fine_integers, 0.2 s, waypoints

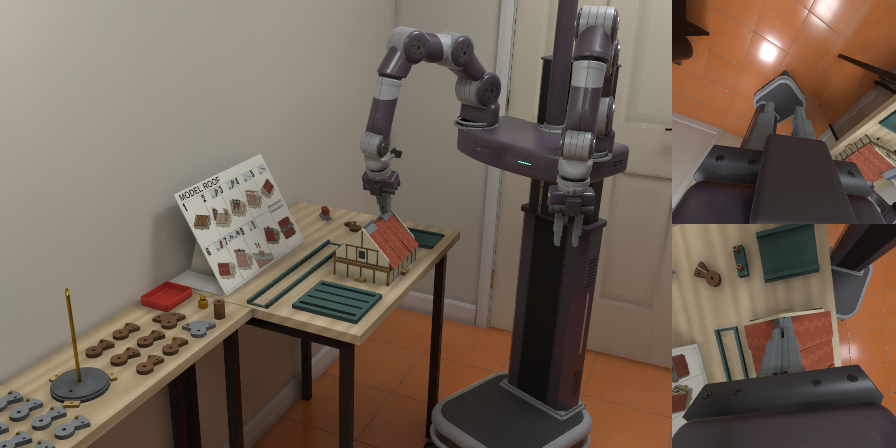R 353 -249 167, -34 -16 -93, -42 91 0, 4. L 331 346 259, -3 -2 -100, 68 -73 -1, 28. Base. Camera 1748 1300 948, -57 -73 -37, -79 62 0
35311,-24947,16666,5928,-26958,1234,362,33123,34562,25869,29157,11535,-544,2845,0,0,0

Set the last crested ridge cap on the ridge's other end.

35272,-24928,16699,5928,-26955,1234,2362,33126,34569,25867,29164,11538,-561,2845,1,-4,2
